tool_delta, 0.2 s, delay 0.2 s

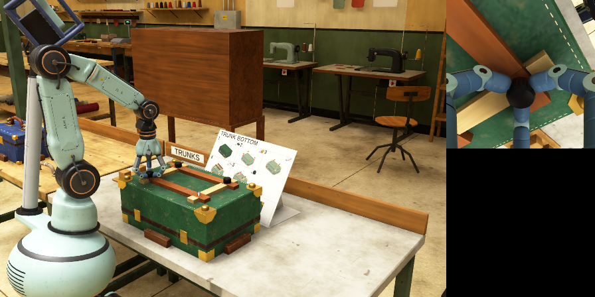R -271 590 1501, -1 100 0, -94 0 33, 21, tips 0 -19 131, 17 8 132, -15 10 132. Base. Camera 774, 0 31 95, 100 1 0

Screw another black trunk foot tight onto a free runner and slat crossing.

R500500499500500603484t500517488i476487479m524485478 B500500500
